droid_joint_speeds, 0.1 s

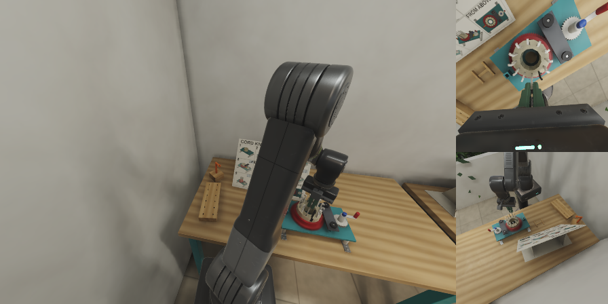R joints 36 27 99 0 54 -1, 355 -296 1013, 0 0 -100, -58 -81 0, 4. Torso joints 502. Base. Camera -82 7 1562, 82 8 -57, 10 -100 0

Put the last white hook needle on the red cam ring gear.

[0.00, 0.09, 0.06, 0.00, -0.14, -0.01, 1.00, 0.000, 0.000, 0.000, 0.00]
